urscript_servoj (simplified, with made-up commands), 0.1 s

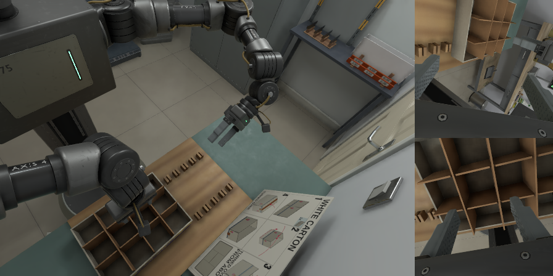R joints 111 0 -114 97 -64 18 9, 492 -17 197, 0 0 -100, -5 -100 0, 66. L joints 98 64 -101 98 -48 46 -42, 506 290 261, -4 -81 -59, -3 -59 81, 110. Torso joints 774. Base. Camera 675 -67 852, -28 48 -83, 71 69 16
right: servoj([1.9352, 0.0061, -1.9900, 1.6847, -1.1139, 0.3162, 0.1507])
right: rq_move(101)
left: servoj([1.7018, 1.1146, -1.7635, 1.7148, -0.8361, 0.7982, -0.7308])
left: rq_move(0)
set_torso([0.774])
set_base([0.000, 0.000, 0.0000])

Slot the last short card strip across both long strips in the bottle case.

right: servoj([1.9622, 0.0297, -1.9853, 1.7064, -1.1221, 0.3403, 0.1461])
right: rq_move(10)
left: servoj([1.7009, 1.1134, -1.7652, 1.7107, -0.8363, 0.7995, -0.7339])
set_base([0.000, 0.000, -0.0002])
